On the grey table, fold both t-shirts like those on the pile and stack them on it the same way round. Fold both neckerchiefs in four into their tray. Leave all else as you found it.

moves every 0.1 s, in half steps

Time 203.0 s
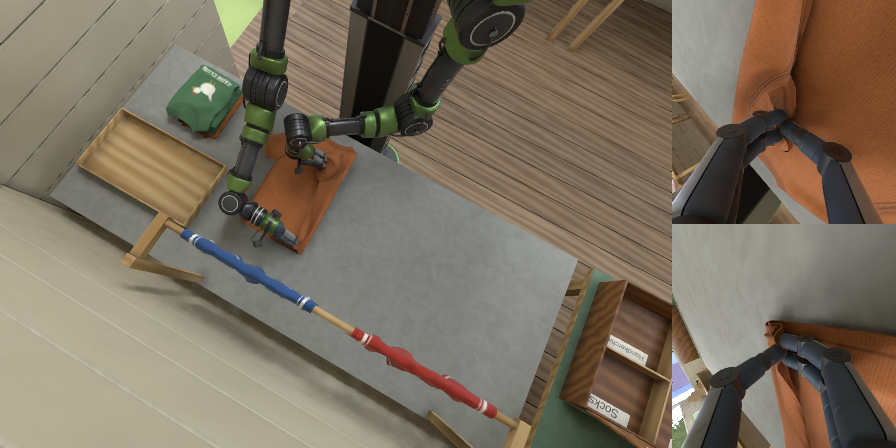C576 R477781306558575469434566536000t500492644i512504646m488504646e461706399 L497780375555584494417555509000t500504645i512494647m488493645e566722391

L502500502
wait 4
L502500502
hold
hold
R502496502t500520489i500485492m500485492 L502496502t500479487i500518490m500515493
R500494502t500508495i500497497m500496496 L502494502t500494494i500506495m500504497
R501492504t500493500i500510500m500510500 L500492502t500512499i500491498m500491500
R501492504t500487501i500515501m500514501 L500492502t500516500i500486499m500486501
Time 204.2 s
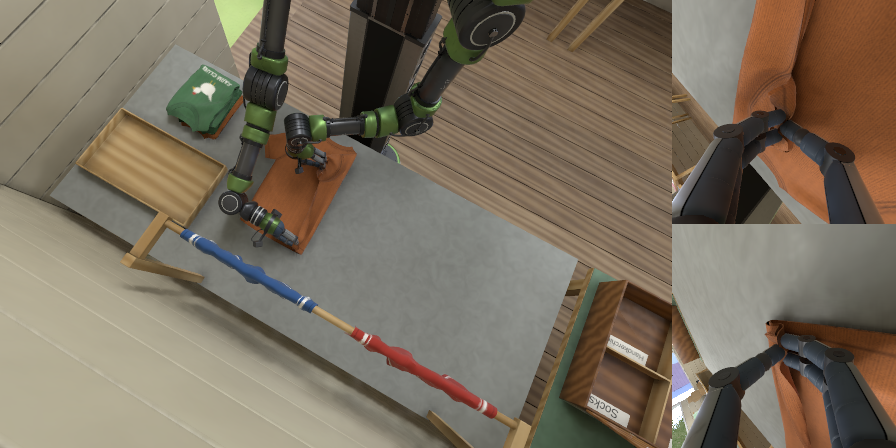C576 R477781306558575469434566536000t500492643i512507645m488507645e461707399 L497780375555584494417555509000t500506644i512493646m488491645e567722391

Rt500485502i500515501m500514501 L500492502t500519502i500484501m500485502
Rt500492501i500508501m500508501 Lt500511501i500490501m500492501
R502496502m500503500 Lt500504501i500496501m500498501
Rt500501500
hold
Lt500495499i500504499m500503499
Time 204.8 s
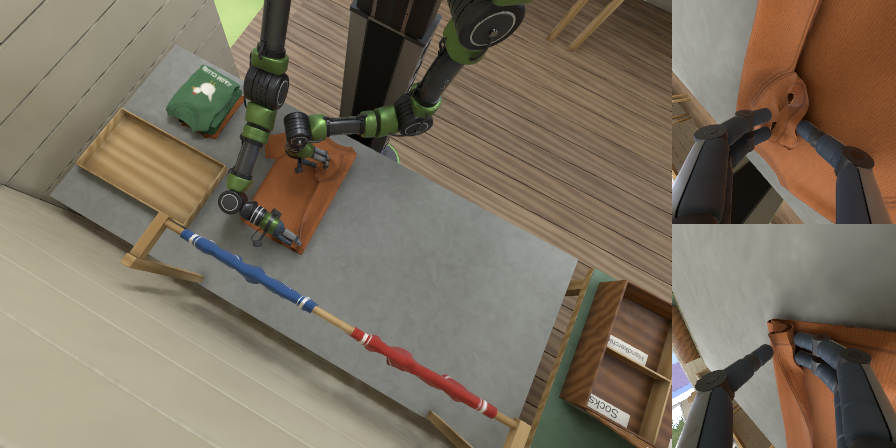C576 R477780306558575469434566536023t500480645i512519647m488519647e461707400 L497779375555584494417555509027t500522646i512478647m488479647e567722391

Li500505499m500504499
Li500504499m500503499
Lt500499500
hold
Lt500501500
R500498502501500504500 L502500502499500504500
R500498502503498508500 L502498502500500510500
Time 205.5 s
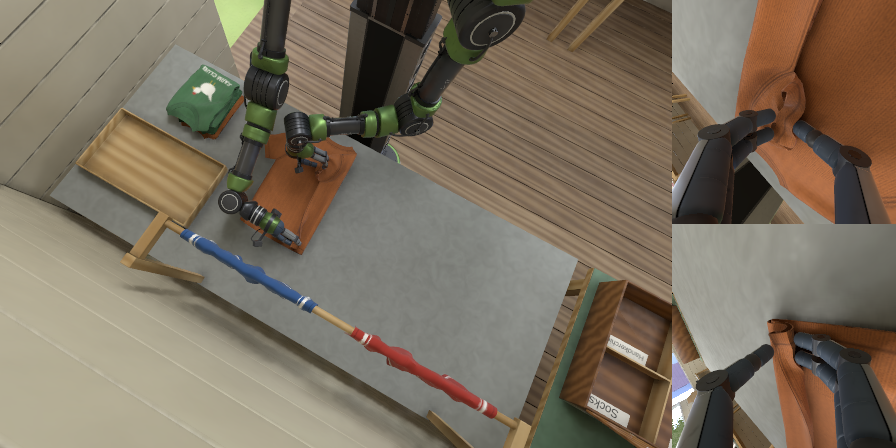C576 R477780306558576469434565536022t500480645i512519647m488519646e461707400 L497779375554584494416554509020t500519645i512482646m488482646e567722391

R500498502506498513500 L504498501501500518500i500499501m500500501
R500498502509498517500 L504498501502500524500
R500496502512500522500 L506500501503500530500
R498496502513500526500 L506500501504500534500
R498496502515500528500 L506500501504500536500
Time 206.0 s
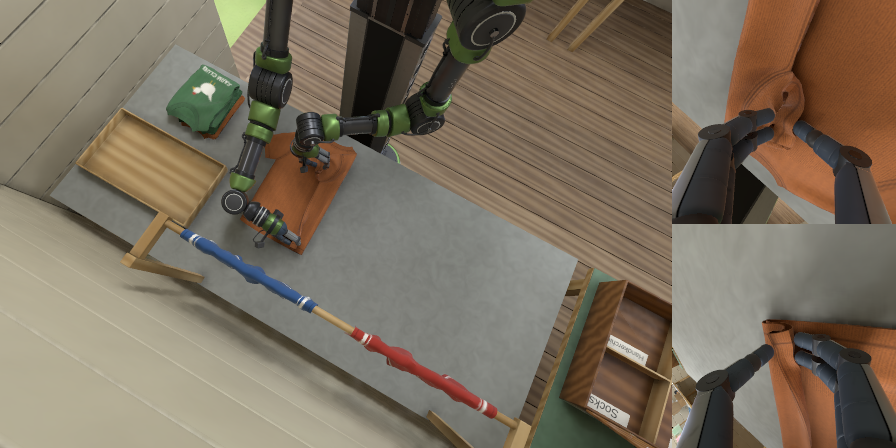C576 R476780306548584475426554539022t500480645i512519647m488519646e464709402 L498779375539592496408539510020t500519645i512481647m488482647e575722393

R496498503515500528500 L506498501504500536500
R496498503515500530500 L504498501504500534500
R495498505516500532500 L502500500504500534500
R495498505518500533500 L500500500503500532500
R493500505518500533500 L500502500503500532500
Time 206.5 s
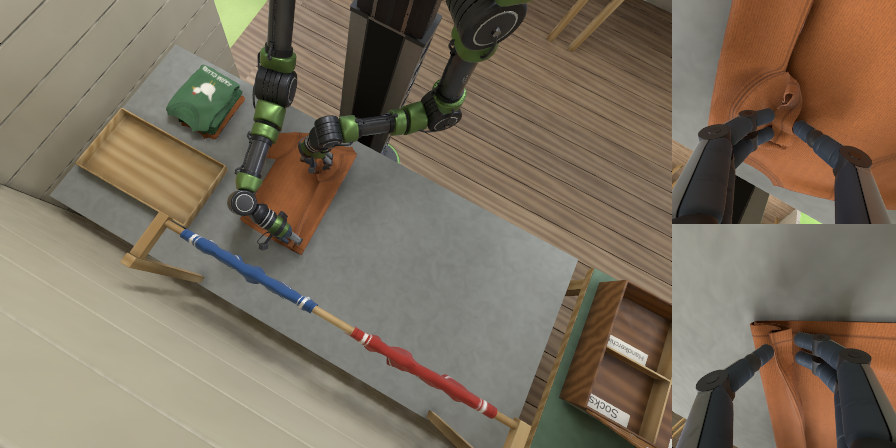C576 R475780307529594484417533544022t500480645i512519647m488519646e467710404 L497779375517598498402517511020t500519645i512481647m488482647e587722396

R491500506518500533500 L498502502501500530500
R489500508516500532500 L494502503503500528500
R484500511515500530500 L483500505502500526500
R480498514515500528500 L470500505502500522500
R474500517515500526500 L457500507501500520500
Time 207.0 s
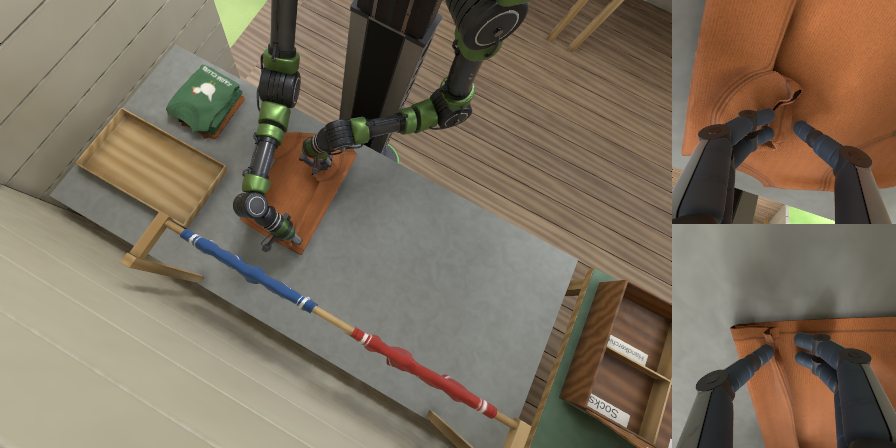C576 R472781309510599495412511546022t500480645i512519647m488519646e470710403 L494780375500600500401500511020t500519645i512481647m488482647e594720398

R470498517512500524500 L449500509501500518500t500503501i500498500m500497500
R467498520509500519500 L445500511
R463496522 L443498512
R463492522 L449494511
R463488521 L459492509500502500500
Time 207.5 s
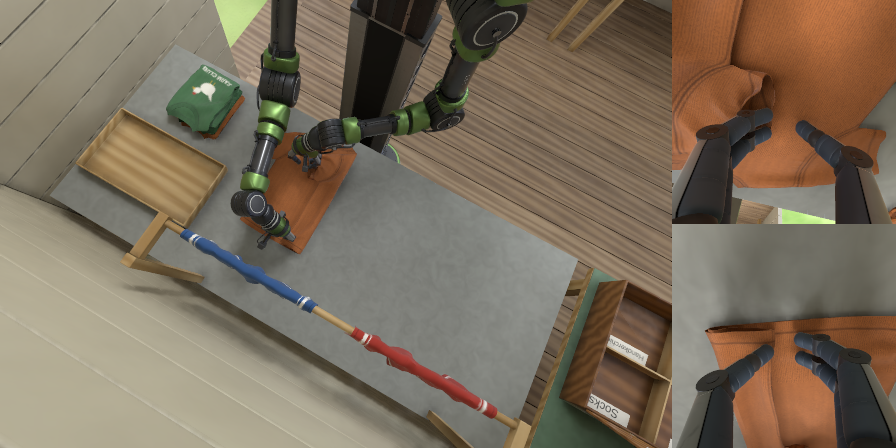C576 R465780312500600500412500547022t500480645i512519647m488519646e470711403 L484779377493600500401493511025t500522646i512480647m488479647e589721396

R467484520 L473486507500506498500
R469478518 L483480505499508496500
R472468517 L490472504499510494500
R474462517 L494464503499510492500
R480456514 L494458503499510492500
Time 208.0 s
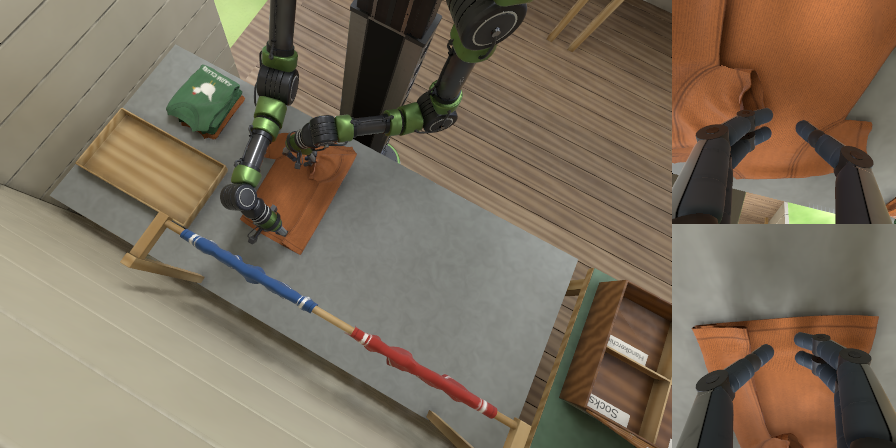C576 R460776315500600500412500547022t500480645i512519647m488519646e468712406 L481776377496600500401496515025t500522646i512479647m488479647e584722395

R484456511 L496456501499510494500
R487460508 L498460502499508494500
R491466508 L500468502499508496500
R495478505 L500478502
hold
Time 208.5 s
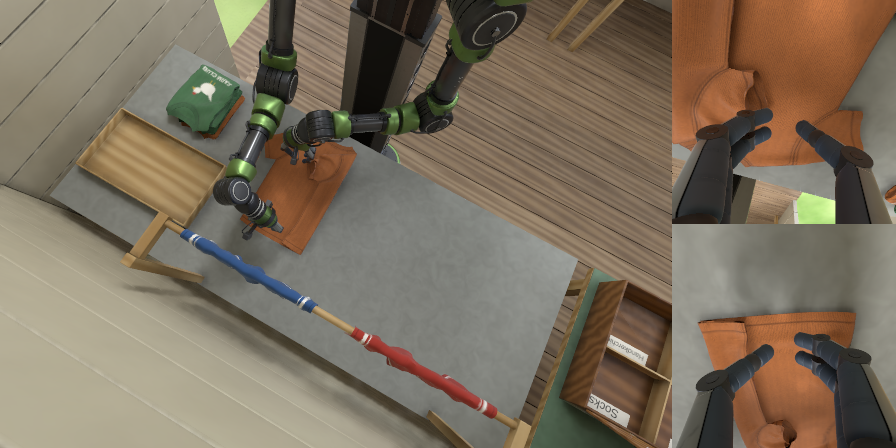C576 R457769317500600500412500547022t500480645i512519647m488519646e467712407 L480769377500600500402500521025t500522646i512479647m488479647e581722394

R500494502
hold
hold
hold
L510498500500502502500
L522500500503506506500
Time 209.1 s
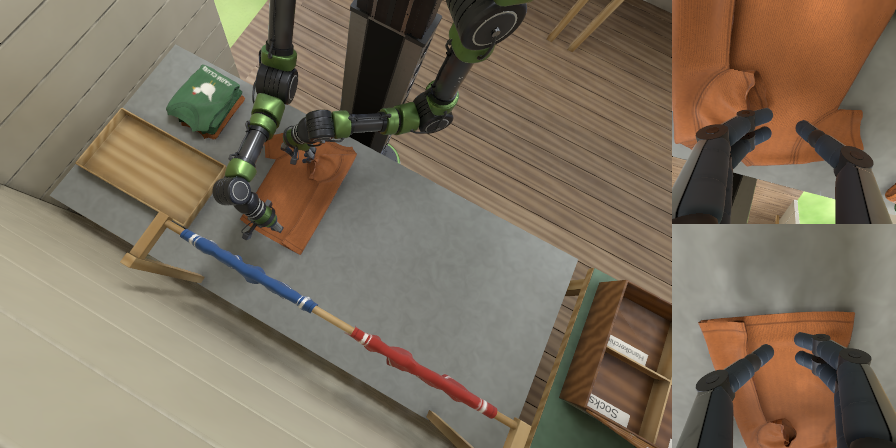C576 R457768317500600500412500547022t500480645i512519647m488519646e467712407 L481768377499600500402499522025t500522646i512479647m488479647e581722394

L540500499506512511500
L553502501509518515500
L565504503509522519500
L568506507510524523500
L569516511510526525500
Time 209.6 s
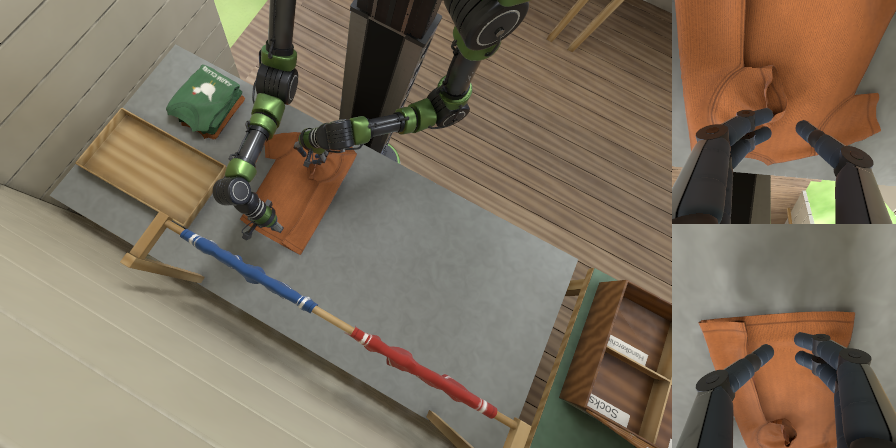C576 R457768316500600500412500547022t500480645i512519647m488519646e467712407 L491769378489599506407487534025t500522646i512479647m488479647e592721399

L563526514508528525500
L549536514506524523500
L533542513505518517500
L516542509
L505538507501506506500
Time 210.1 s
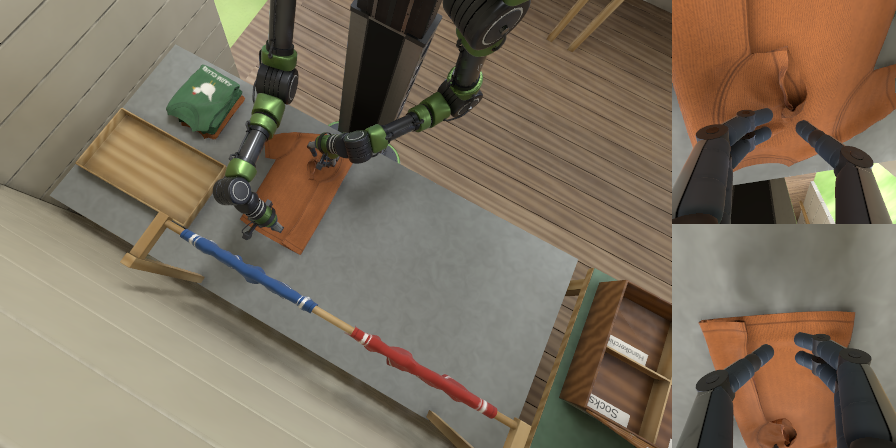C576 R457768317500600500412500547022t500480645i512519647m488519646e467712407 L498776380478597512414475545025t500522646i512479647m488479647e601718406

L501526504
hold
hold
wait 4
L498498502
hold
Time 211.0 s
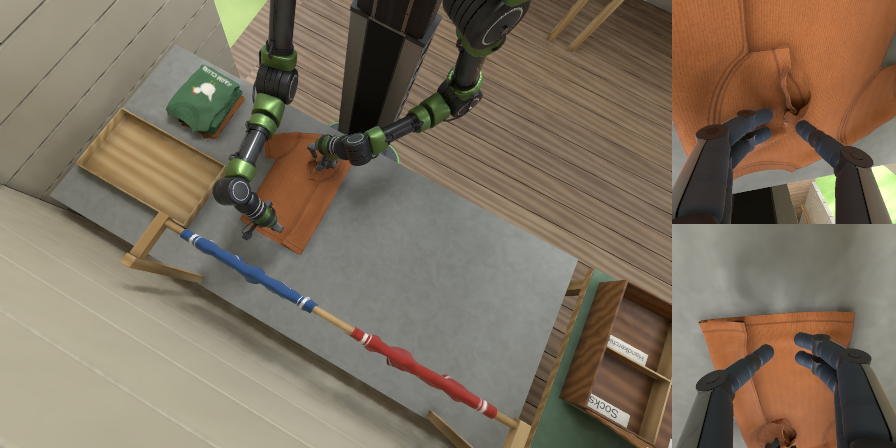C576 R457768316500600500412500547022t500480645i512519647m488519646e467712407 L498779380477597512415474545025t500522646i512479647m488479647e601718407

hold
hold
L497500505
L491500510
L486502513
L481502518
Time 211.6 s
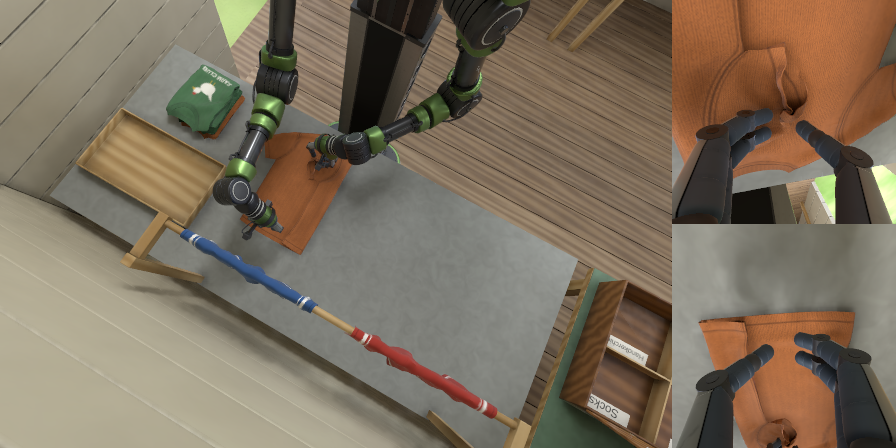C576 R457768316500600500412500547022t500480645i512519647m488519646e467712407 L497779381477597512415474545025t500522646i512479647m488479647e601718406

L477504520
L471502523
L470502523
L468502524
L466502526
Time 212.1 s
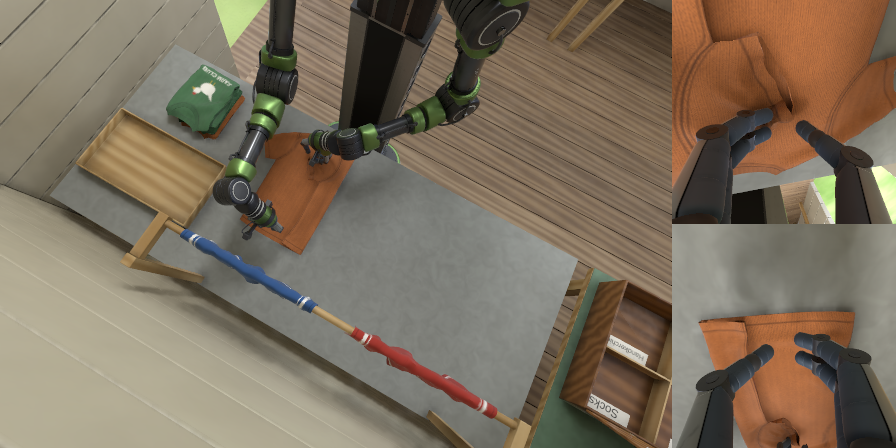C576 R457768316500600500412500547022t500480645i512519647m488519646e467712407 L492779384477597512415474545025t500522646i512479647m488479647e599719402

L466502526
L466500526
L468500526
L471498521500500498500
L474496517499500496500
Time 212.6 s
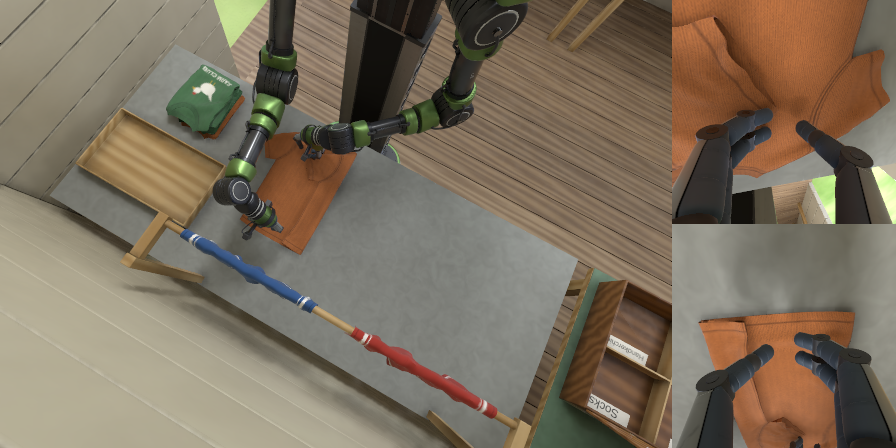C576 R457768316500600500412500547022t500480645i512519647m488519646e467712407 L485780389477597512415474546025t500522646i512479647m488479647e595720398

L480490512497500494500
L483484509494500491500
L485474505494500491500
L484466501494500489500
L486460498494500489500
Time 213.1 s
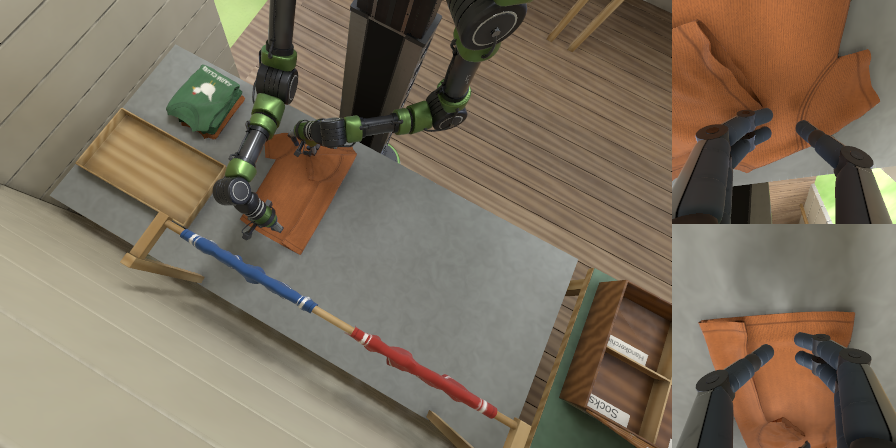C576 R457768317500600500412500547022t500480645i512519647m488519646e467712407 L482777390483598510413480546025t500522646i512479647m488479647e591721396

L487458496494500491500
L489464496497500492500
L493470497497500494500
hold
L500488500
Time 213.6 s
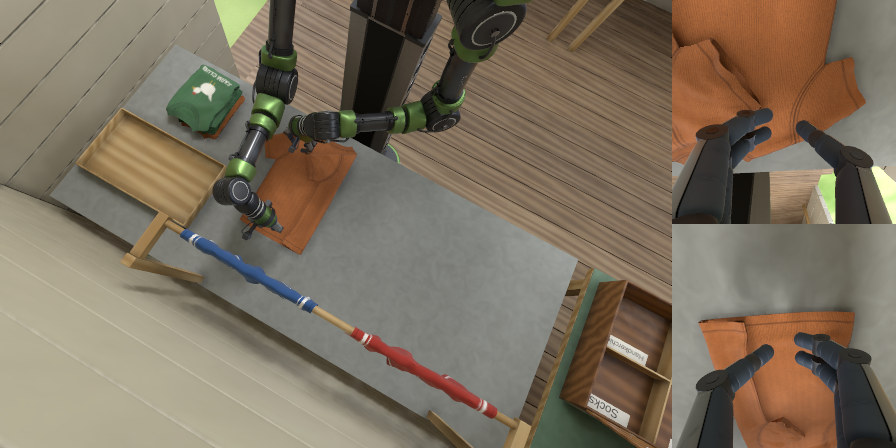C576 R457768317500600500412500547022t500480645i512519647m488519646e467712407 L480770389488599507413486546025t500522646i512479647m488479647e587722395

hold
hold
hold
hold
R484496513t500497500i500503500m500503500 L507496493500500498500t500501500i500499500m500499500
R466494526 L515494481497500496500
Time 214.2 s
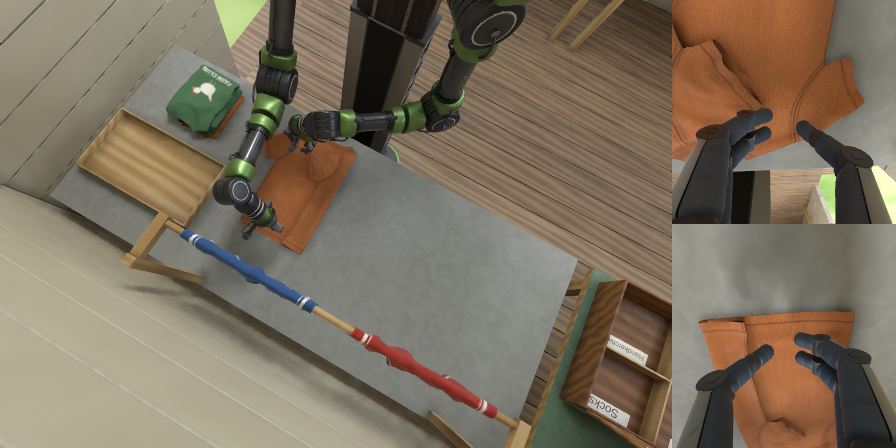C576 R457768317500600500412500547023t500480645i512520647m488520646e467712407 L480770389488599507413486546026t500522646i512479647m488479647e586722395

R443492548500498500500i500502500 L524488463497500494500i500499500
R426490567 L532484448495500493500
R415490585500496500500 L533482431494500491500
R411490598 L531480422494500491500
R419492605502496500500 L524482413494500489500
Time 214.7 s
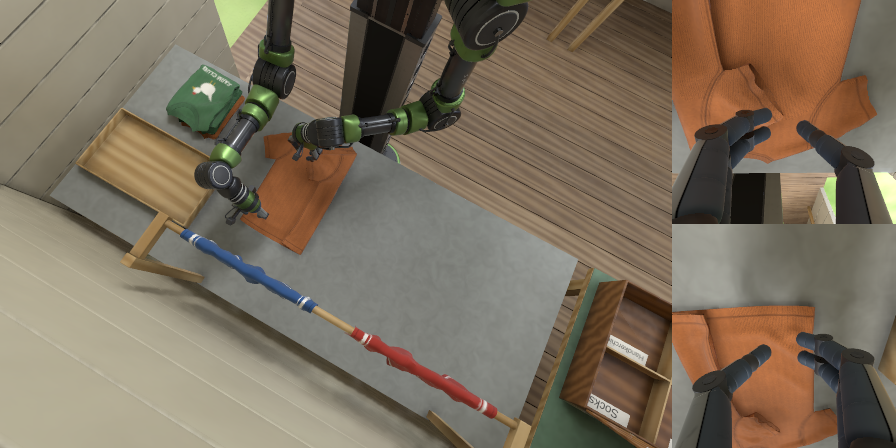C576 R443767329500600499411500545028t500477645i512522647m488522647e464715415 L485767379492600504412491547027t500523646i512478647m488478647e586722396

R429492607502496500500 L513484411494502489500
R447494604502494500500 L499488411492502489500
R462496600500494502500 L483490414492500489500
R481498603497490505500 L468494410494500491500
R498500608493486507500 L454498406
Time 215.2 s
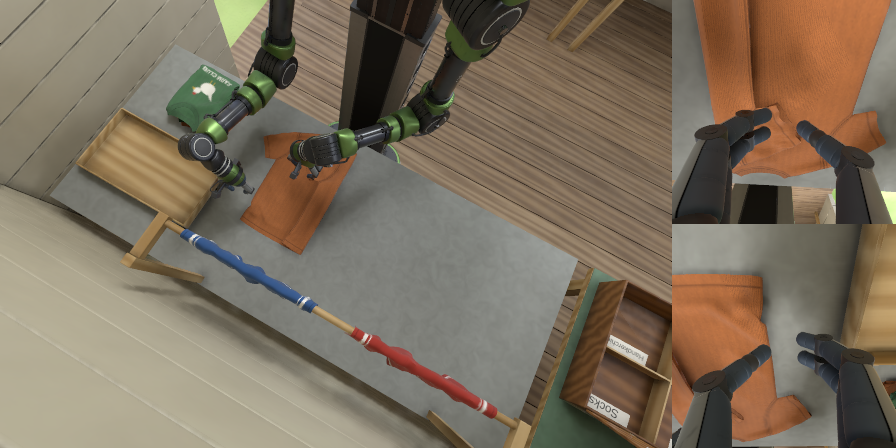C576 R432766348500600499409500542028t500477645i512522647m488522647e465719427 L485765362499600501412499547027t500523646i512478647m488478647e576722393

R514500617491482510500 L443500394
R525502626491480510500 L436502387
R536502630491480510500 L431502382
R544504628491480510500 L431502384
R551506619491480510500 L433504394
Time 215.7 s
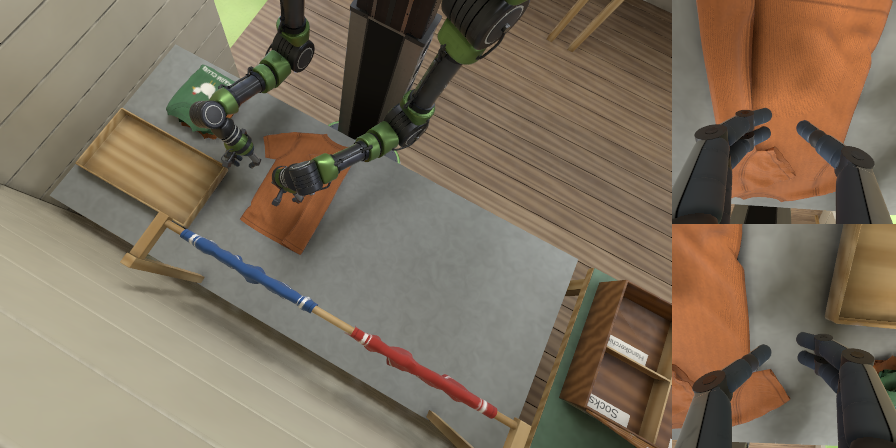C576 R436766371494600492405497531028t500477645i512522647m488522647e478722446 L473765340501600500412501548027t500523646i512478647m488478647e558720381

R555508608493480507500 L434508410
R561514595497480507500 L422514434
R563520587501482504500 L405518455
R565524574503482504500 L391522478
R561526563502484502500 L386524495
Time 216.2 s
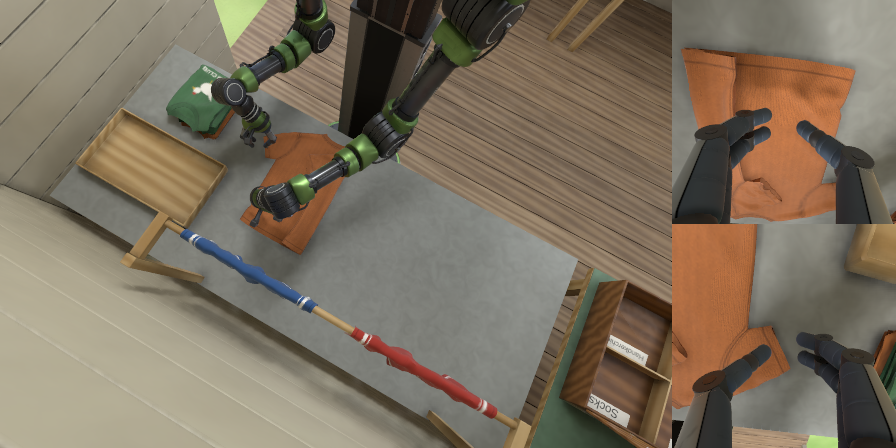C576 R447769390491599489402494518028t500477645i512522647m488522647e494720462 L457768327501600500412501548027t500523646i512478647m488478647e542713369

R555524547502486502500 L398524507
R545520535502490502500 L419518512
R530512521 L449512511
hold
R509502505
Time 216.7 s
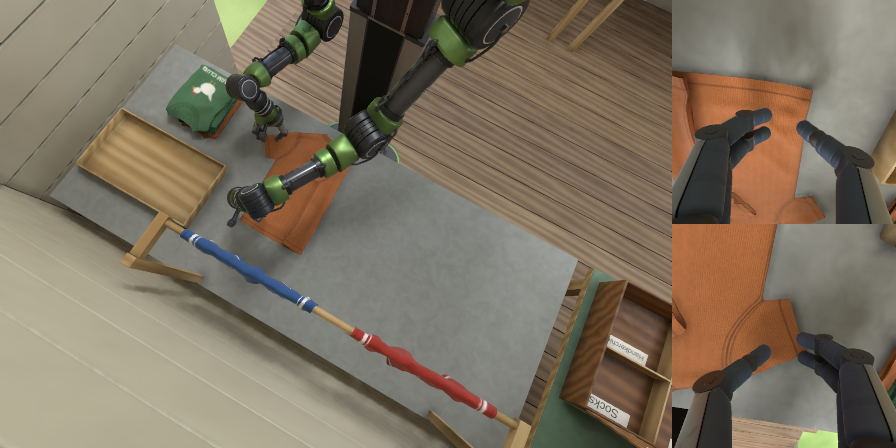C576 R455773396491599489401492512028t500477645i512522647m488522647e499718470 L441772328501600500412501547027t500523646i512478647m488478647e530706365

hold
hold
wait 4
R504500499 L504498499
hold
hold
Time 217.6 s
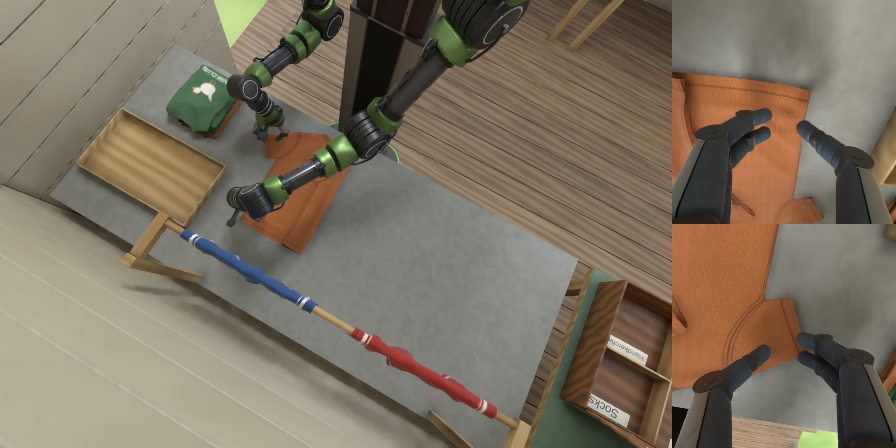C576 R455773396491599490401492512028t500477645i512522647m488522647e499718470 L441772328501600500412501548027t500523646i512478647m488478647e530706365

hold
hold
R500504500502498500500 L500504500
R500508500504498497500 L498510500
R500516498507496495500 L494520499
R500524498509496492500 L491528497
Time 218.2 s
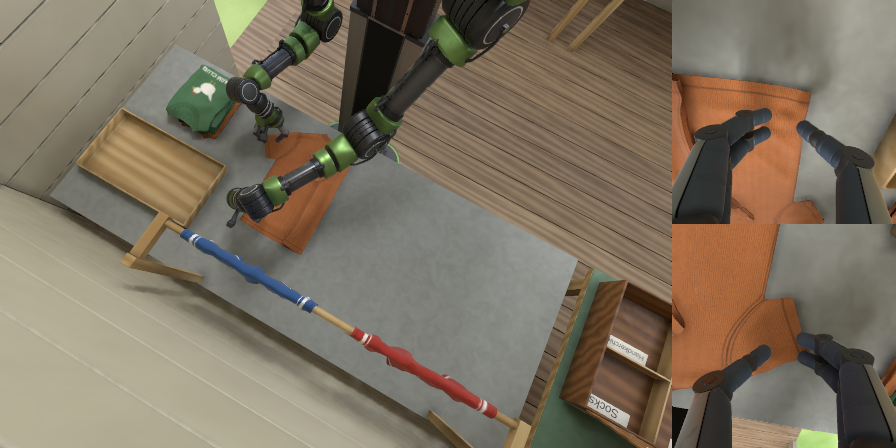C576 R455775396493599492401494510028t500477645i512522647m488522647e498718469 L441774328501600500412501548027t500523646i512478647m488478647e529705364

R498530498511496492500 L489534496500500502500
R498530498511496492500 L489534496
R498526498511496492500 L491530495
R500520498509496492500 L493524497
R500514500
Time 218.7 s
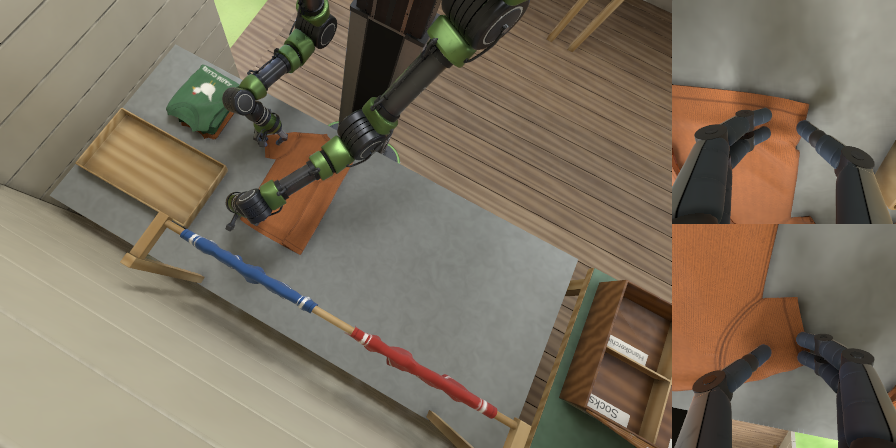C576 R455780396498600498400498507028t500477645i512522647m488522647e494720464 L439780327500600500412500548027t500523646i512478647m488478647e526702362

L500508500
hold
hold
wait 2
R502506500 L502506502
R502514500 L502512502
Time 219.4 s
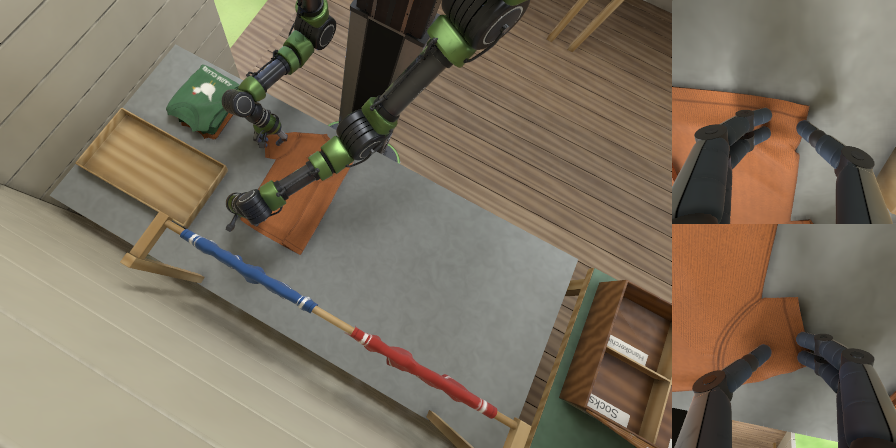C576 R454781396499600499400499507028t500477645i512522647m488522647e493720463 L438781327500600500412500548027t500523646i512478647m488478647e525701362

R502516502 L502516502
R502514502 L502512502
R502510502 L502508500
R502508502
hold
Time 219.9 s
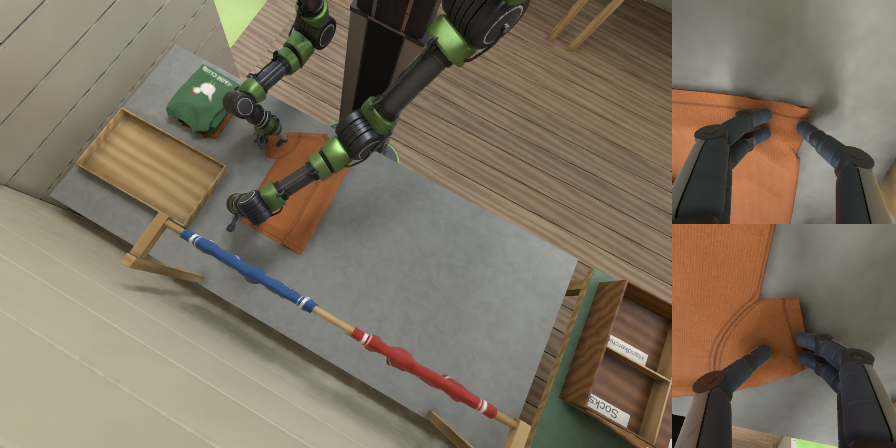C576 R454783396499600499400499507028t500477645i512522647m488522646e493720463 L438783327500600500412500548027t500523646i512478647m488478647e524700361

R502506502m500500501 Li500499500
L502504502t500501500
Lm500499500
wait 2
R504504501t500504500i500495500m500497501 L504504501t500495500i500504500m500504500
R508504501 L508504499
R512504500t500504500i500495500m500496500 L511504496t500495500i500504500m500504500
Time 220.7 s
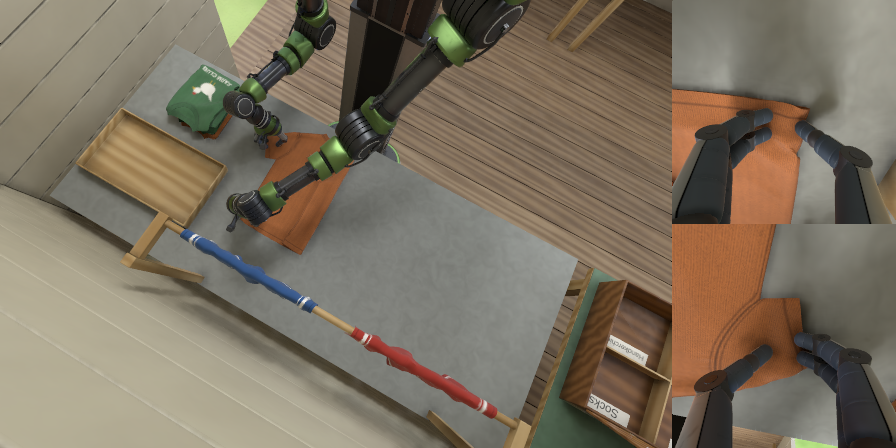C576 R454783396498600499400499507023t500480645i512519647m488521646e493720463 L438783327500600500412500548022t500520646i512480646m488480646e524700361

R514504500t500504500i500495500m500496500 L513504496t500495500i500504500m500504500
R514504502t500504500i500495500 L513504496t500495500i500504501m500504501
R514504502t500504501i500495500m500497501 L514504498t500495500i500504501m500504501
R514504502t500504501i500495500m500497501 L515504495t500495500i500504500m500504500
R516504499t500504500i500495500m500497501 L515504495t500495500i500505500m500505500
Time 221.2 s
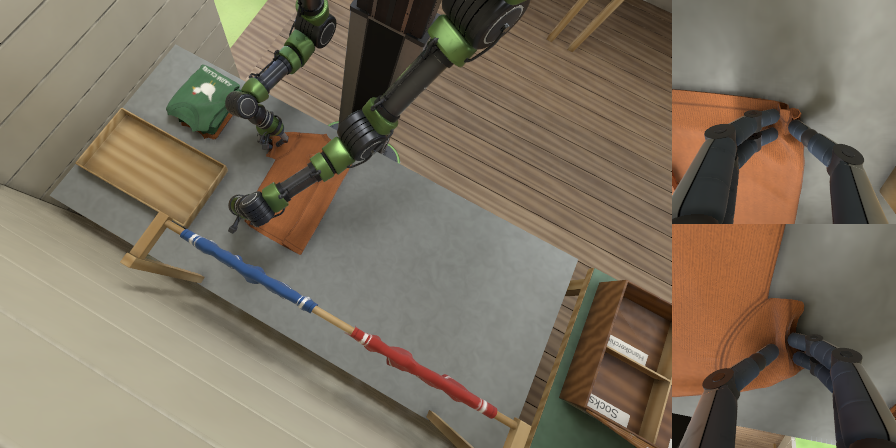C576 R456783396499600499400499507011t500486645i512512647m488516646e493720465 L440783326500600500412500548008t500513646i512487646m488488646e526702361

Rt500505500i500495500m500496501 L513504496t500495500i500504500m500504500
Rt500505500i500495500m500496501 Lt500495500i500504501m500504501
Rt500504500i500495500m500496500 L508506501t500495500i500504501m500504501
Rt500505500i500495500m500496500 Lt500494500i500505500m500504500
Rt500505500i500494500m500496501 Lt500499500i500506500m500506500
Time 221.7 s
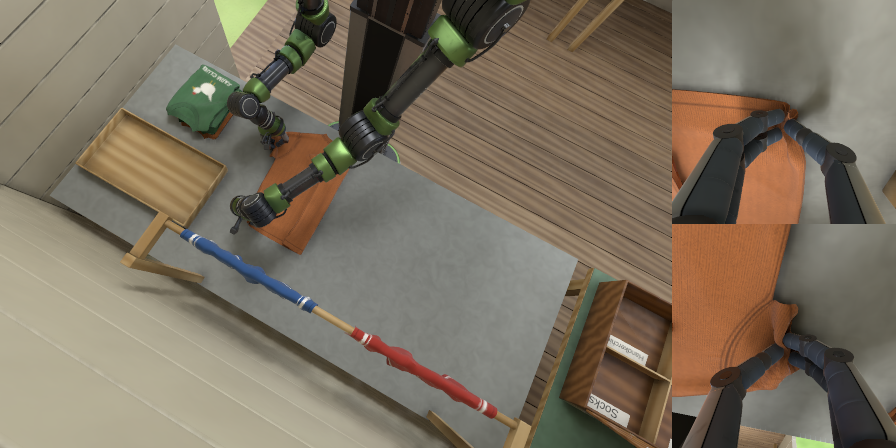C576 R458783395499600499400499507000t500492646i512507647m488511646e493720465 L441783325499600500412500548000t500509647i512492647m488492647e527702361

Rt500501499i500498499 Lt500499499i500507499m500506499
Rm500495500 L506508501i500507499m500507499
Rt500501499m500494500 Lt500487494i500508496m500508496
Rm500497500 Lt500477489i500514492m500514492
Rt500510495i500491496m500494497 Lt500470483i500520488m500520488
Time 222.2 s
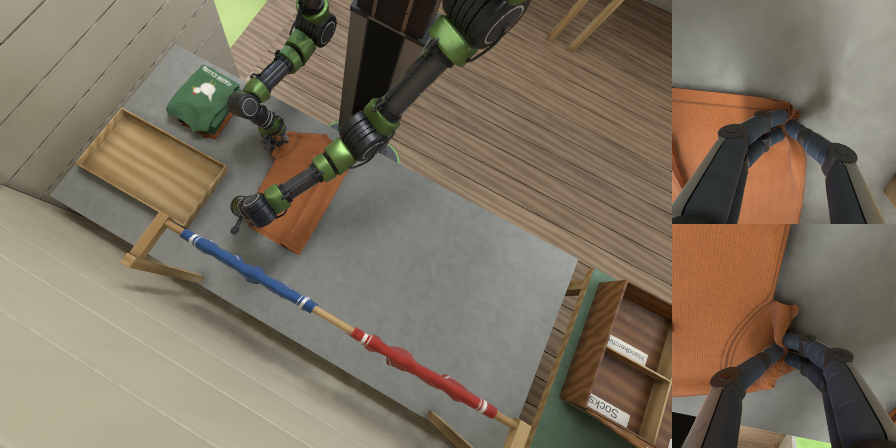C576 R458783395499600499400499507000t500491646i512507647m488506647e493720465 L441783325500600500412500548000t500509646i512495647m488495647e527702361

R505506503t500519490i500484493m500488494 Lm500520489
Rt500526485i500479489m500482490 Li500520489
Rm500483491 Lt500473484
Rt500524486
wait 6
R506496501500502502500 L506502501
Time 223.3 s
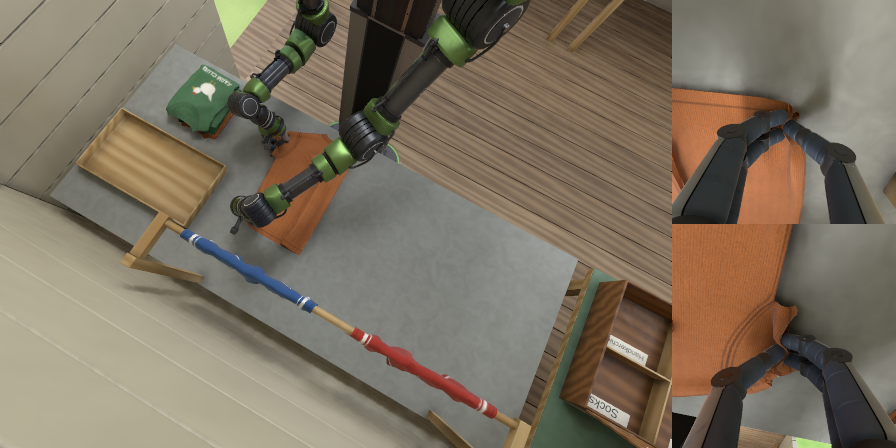C576 R458783395499600499400499507000t500493645i512506646m488505645e494720465 L441783325499600500412500548000t500508646i512495647m488495647e527702361

R510488498501504504500 L506500501502498502500
R515478495501508506500 L508496499503498504500
R519466493501512508500 L510490498503498506500
R525458490502514512500 L511486496503500508500
R530454487500516512500 L511482496506500509500
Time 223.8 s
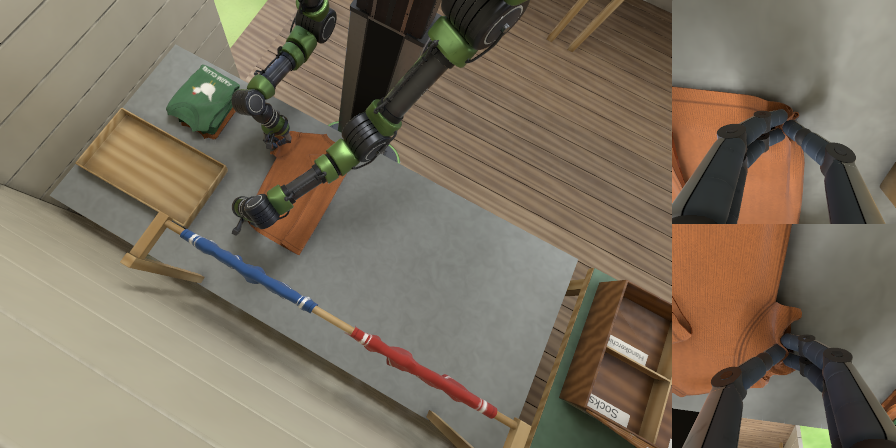C576 R461778394494600500401494513000t500493645i512506646m488505645e494719468 L442782325497600502412496547000t500507646i512495647m488495647e529704362

R534456486502518514500 L511482496506500509500
R538458483502520514500 L511482494506500511500
R539460481502522512500 L513482492506500511500
R543462478502524512500 L515482491506500513500
R545464478504524511500 L517484491506500513500
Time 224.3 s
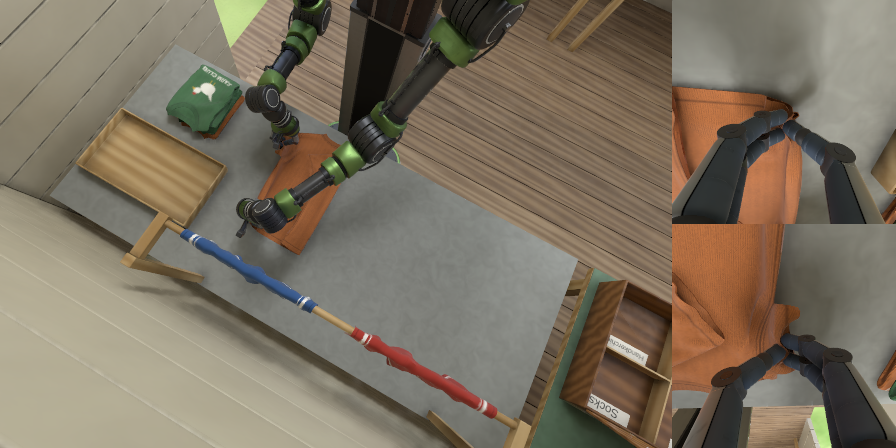C576 R467770391485599503405485527000t500493645i512506646m488505645e491718474 L444779323489599506412488547000t500507646i512495647m488495647e533706362

R549466477504526511500 L517484491506500513500
R551468475504526511500 L519484491506500513500
R552472473504526511500 L519488493508500513500
R552478473504526510500 L519490491508500513500
R552484473504526510500 L519492491509500515500
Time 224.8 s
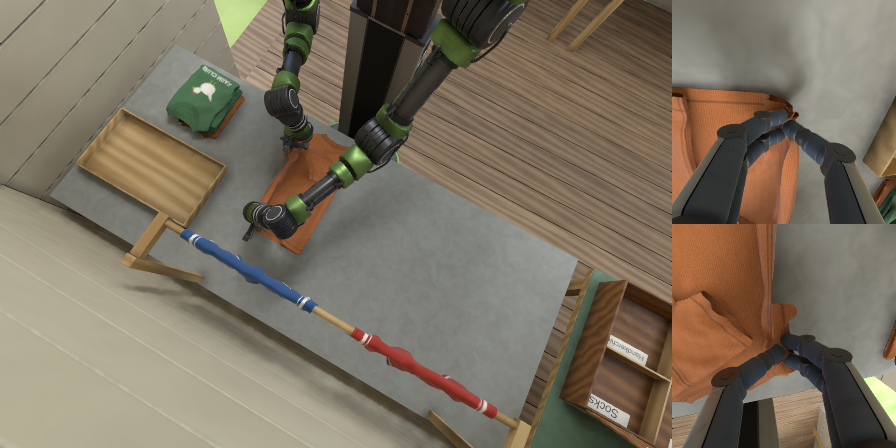C576 R476765386479597510412477542000t500493645i512506646m488505645e484719473 L447776322481598510414478546000t500507646i512495647m488495647e538709362

R553492475506526511500 L517496491509500517500
R552498473508526513500 L519498491509500519500
R554506473508524513500 L517502491512500520500
R554510473511524514500 L519504491512500520500
R556516472511524514500 L517506493512500522500
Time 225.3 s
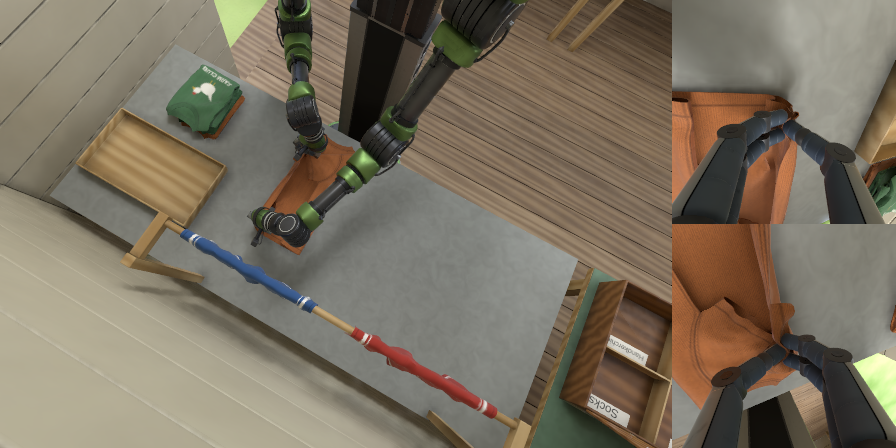C576 R486765381473594519423467554000t500494645i512506646m488505645e478721465 L450776320469594517417465544000t500507646i512495647m488495647e542710361

R554518471511526514500 L517506493512500522500
R554522471511526514500 L517508493512500522500
R550522473510524512500 L517508493512500522500
R549524475510522512500 L515508493510500523500
R547526476510522510500 L515510493510500521500
